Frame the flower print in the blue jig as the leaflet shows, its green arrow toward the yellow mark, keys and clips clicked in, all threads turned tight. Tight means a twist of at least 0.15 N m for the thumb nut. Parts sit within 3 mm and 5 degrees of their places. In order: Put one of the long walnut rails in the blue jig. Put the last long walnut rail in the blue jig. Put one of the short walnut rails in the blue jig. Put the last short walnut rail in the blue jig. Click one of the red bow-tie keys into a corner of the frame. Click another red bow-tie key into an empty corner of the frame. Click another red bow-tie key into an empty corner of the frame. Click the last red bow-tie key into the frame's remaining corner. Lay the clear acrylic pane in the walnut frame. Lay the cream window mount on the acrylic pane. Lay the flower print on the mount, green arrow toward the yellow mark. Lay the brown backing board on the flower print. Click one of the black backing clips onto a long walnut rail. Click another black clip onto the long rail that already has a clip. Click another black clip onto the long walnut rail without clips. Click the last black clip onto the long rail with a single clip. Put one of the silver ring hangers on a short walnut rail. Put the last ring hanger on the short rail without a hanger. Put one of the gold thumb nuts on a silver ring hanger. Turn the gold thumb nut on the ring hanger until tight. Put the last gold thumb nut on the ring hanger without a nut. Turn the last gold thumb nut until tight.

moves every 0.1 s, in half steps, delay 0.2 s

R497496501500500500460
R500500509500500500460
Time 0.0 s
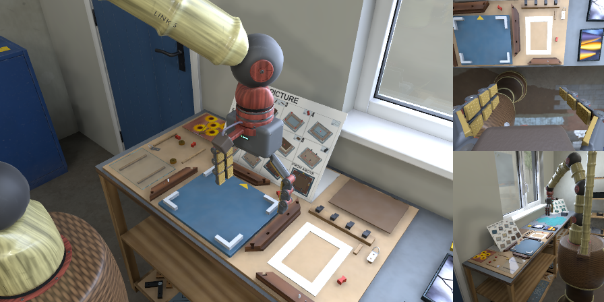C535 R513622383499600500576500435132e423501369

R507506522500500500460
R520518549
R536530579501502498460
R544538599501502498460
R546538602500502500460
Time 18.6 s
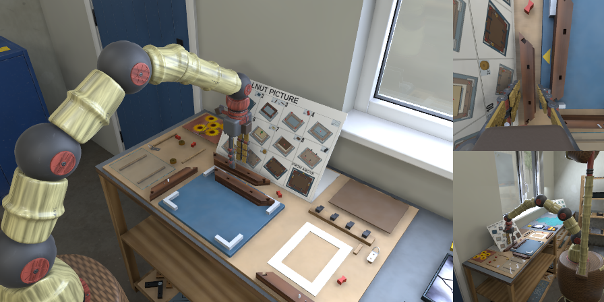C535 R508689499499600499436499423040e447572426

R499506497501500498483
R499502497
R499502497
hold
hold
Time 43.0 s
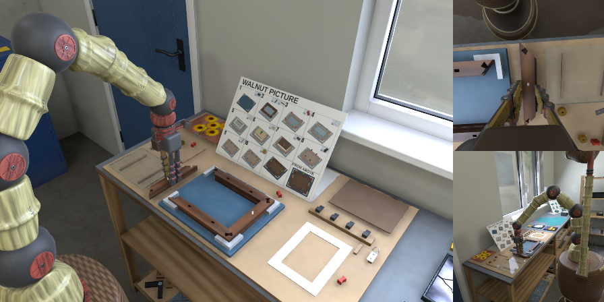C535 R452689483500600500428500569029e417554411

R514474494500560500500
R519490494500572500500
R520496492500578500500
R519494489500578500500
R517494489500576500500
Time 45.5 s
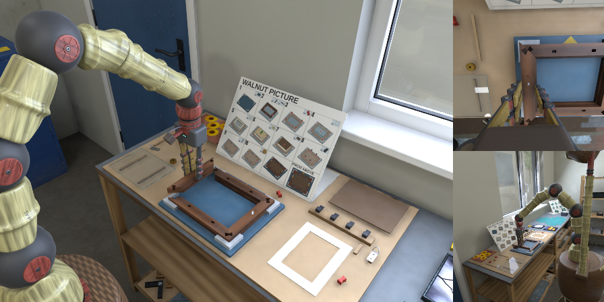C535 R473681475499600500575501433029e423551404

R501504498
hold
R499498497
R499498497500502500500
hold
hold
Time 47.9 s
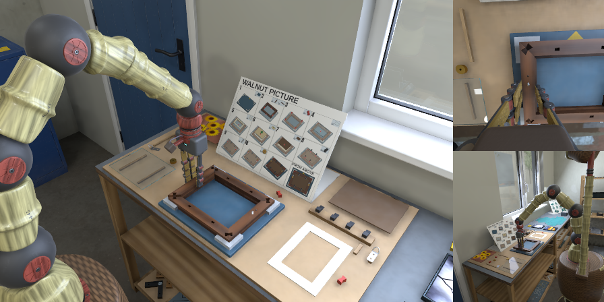C535 R473689475500600500574500433029e425554407

R501502498
hold
hold
hold
R499496497500500500510
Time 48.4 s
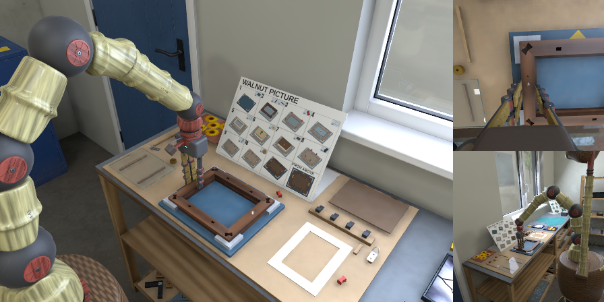C535 R473690475500600500574500433029e426554408

R499498497500500500508
hold
hold
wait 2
R500486496
R500470496
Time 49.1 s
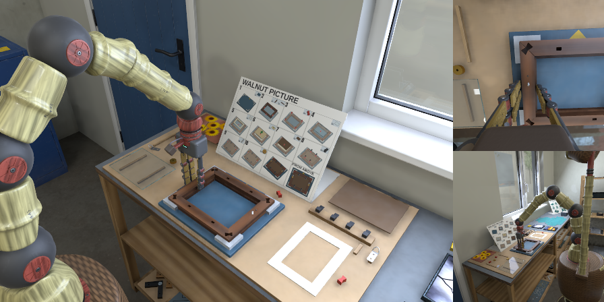C535 R473690475500600500574500433037e426554408

R515454497500504500497
R541446494500510500500
R573456490500518500500
R601478487500526500500
R618494484500530500500
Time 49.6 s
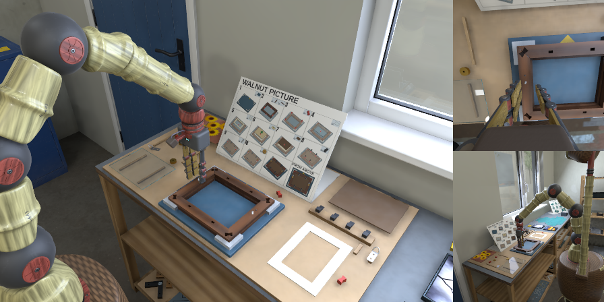C535 R476682474500600500572500431034e425552405

R624498485500530500500
R623498484501530498500
R621498483499530497500
R621496483499530497500
R621498483501532498500
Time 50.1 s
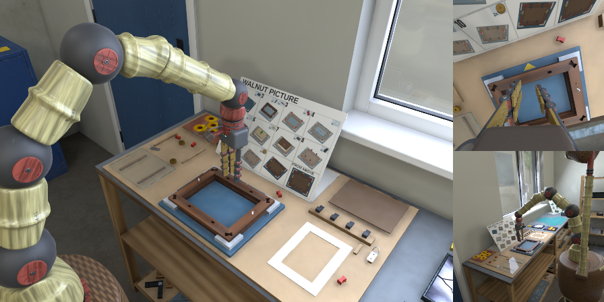C535 R507680471499600500552501414034e441558408

R613500486501530498500
R594504488499524497500
R564512493499516497500
R531524496
R510526498501504498500
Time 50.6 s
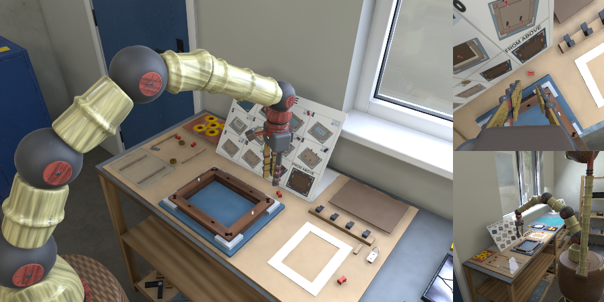C535 R537681468499600500527500404034e459570411

R500520500
R497512501
R496508500
hold
R498498499
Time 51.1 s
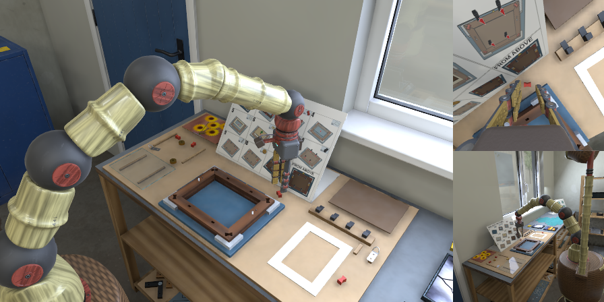C535 R542687467499600500523500403034e463575412

hold
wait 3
R496496500
R495496502
hold
hold
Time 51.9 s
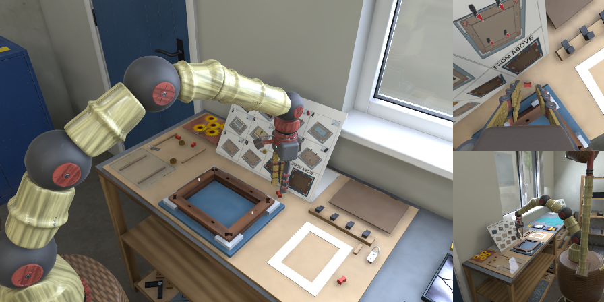C535 R542688467499600500523500403034e463575412

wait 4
R498510499499500497500
R497524501499502497500
R496526500
R498520499
R498510499
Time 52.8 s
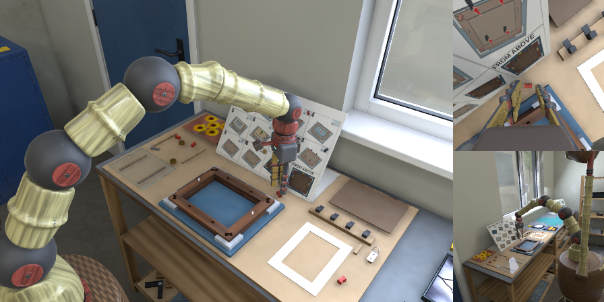C535 R541690468500600500522500402034e463576413

R496506498500500500478
hold
R498500499
hold
R498498499
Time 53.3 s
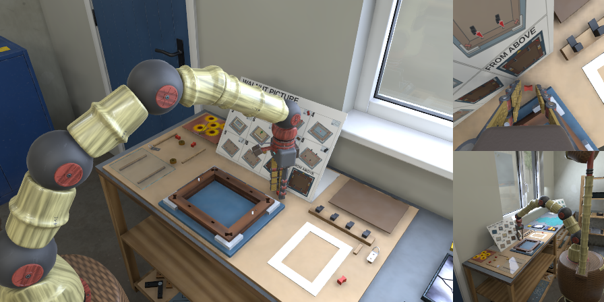C535 R541694468500600499522499402034e464577413

hold
hold
hold
hold
R496454494500502500490
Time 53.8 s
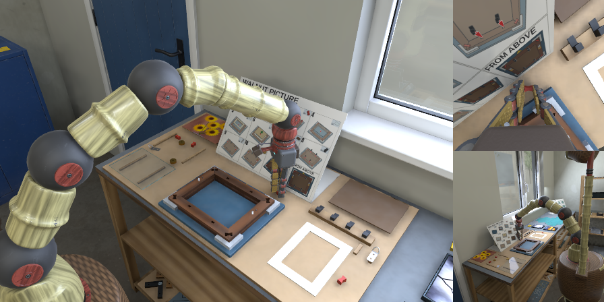C535 R541695468500600499522499402019e464577414

R490416484500506500500
R482420461501512498500
R469464442500518500500
R471490442499518502500
R480496456499514502500
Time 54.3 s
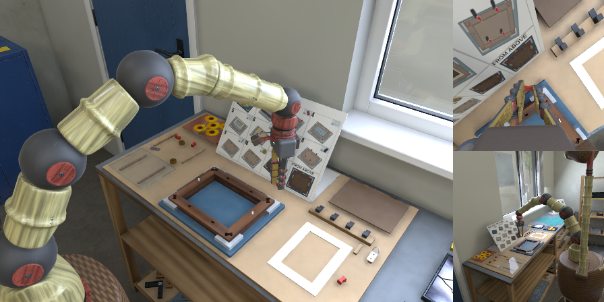C535 R540683464501600500517500402019e459570409

R487500473499510502500
R490502484500506500500
R495502493
R496502495
hold
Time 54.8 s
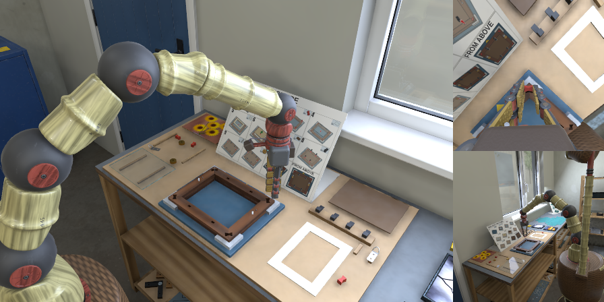C535 R535682454500600500506500400019e455565403

hold
hold
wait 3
R489500499
R478502500500502500500
R478502500
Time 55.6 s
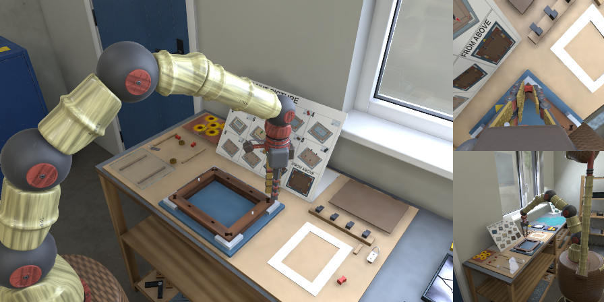C535 R534683453500600500505500400019e455564403

R484502501
R491506500
R496506498
R498504499
R498506499
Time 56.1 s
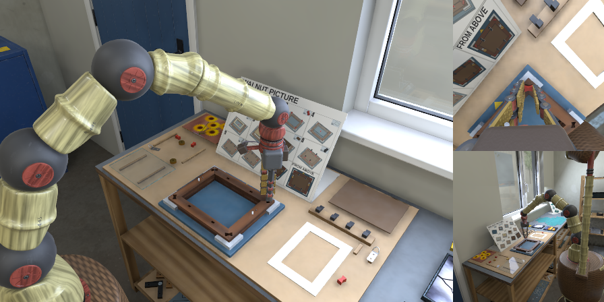C535 R531685453500600500505500400019e453564403

R498506499
R498508499
hold
hold
R496500498
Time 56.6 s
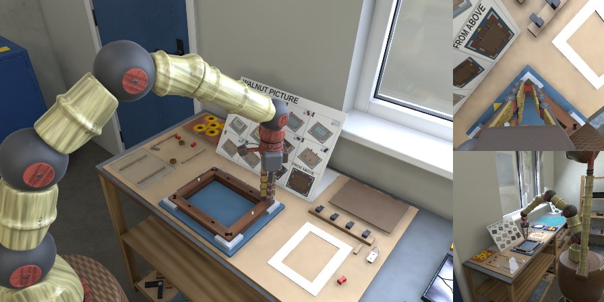C535 R531686453500600500505500400019e454564403

R496492498
R496490498
hold
R497498496
R498504499
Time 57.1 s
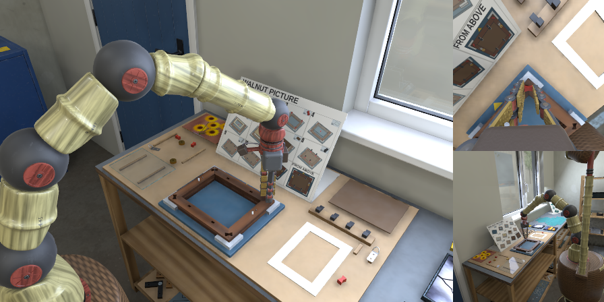C535 R531686453500600500505500400019e454564403

R498508499
R498508499
hold
hold
hold
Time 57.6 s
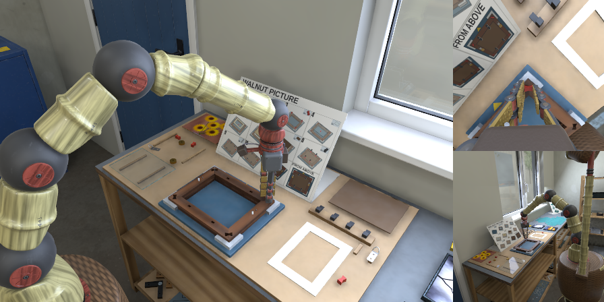C535 R530686453500600500505500400019e454564403

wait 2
R498506499
hold
R497504496
hold
R495504497
hold
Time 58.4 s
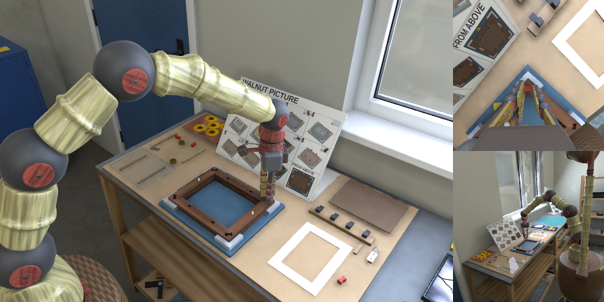C535 R530686453500600500505500400019e454564403

R496504500
hold
R496506500
R496504503
R497504501
R500506500
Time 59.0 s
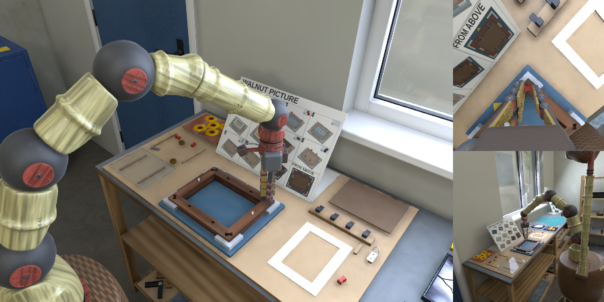C535 R530686453501600500505500400019e454564403

R501504498
hold
R499500497
R497498496
R497500496
